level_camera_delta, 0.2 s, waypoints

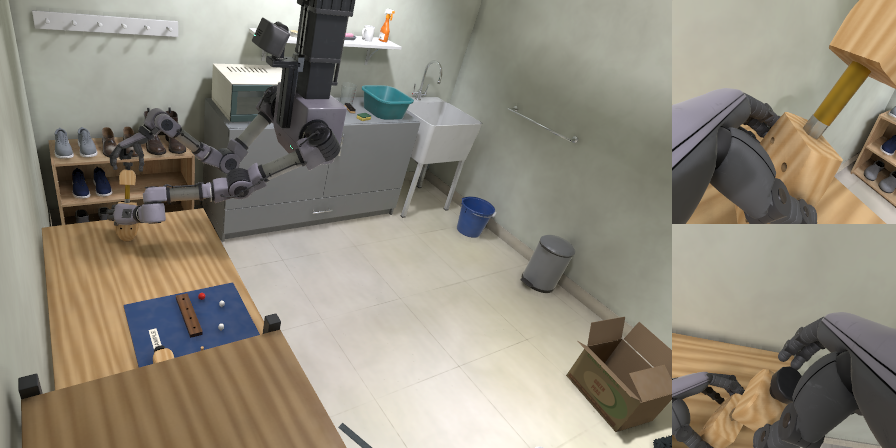R -646 927 1617, 7 91 -41, -95 -6 -29, 74, tips 15 2 124, 25 91 125, 5 91 125, -11 40 66, -27 38 59. L -633 1091 1540, -23 69 69, 97 15 18, 75, tips 16 -1 124, 25 -91 126, 5 -91 125, -15 -92 121, -34 -75 112. Base. Camera 1200, 10 54 84, 98 -18 0

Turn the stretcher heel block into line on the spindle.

R502521490500500500501t500499500i500500500m500500500r500500500l500500500 L501500499501500500485t500464496i499519499m500507500r500502500l502510500 B500500500
